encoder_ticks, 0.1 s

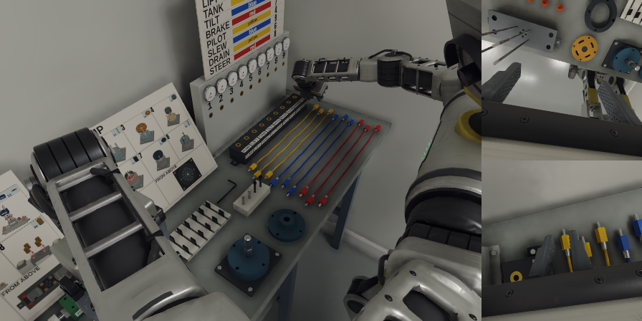R joints 67 44 -81 46 43 -80 -76, 531 -559 59, -3 -64 -77, -100 5 0, 22. L joints -16 118 21 100 117 -89 19, 386 406 317, 0 0 -100, 0 -100 0, 110. Torso joints 434. Base. Camera 117 502 735, 45 -60 -67, -82 -57 -4
2812,2548,1131,2570,2534,1134,1181,22,1868,3390,2292,3185,3379,1039,2262,110,434,0,0,2048

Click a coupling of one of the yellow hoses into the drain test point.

2787,2520,1128,2524,2524,1169,1187,22,1868,3390,2292,3186,3379,1038,2262,110,434,0,0,2048
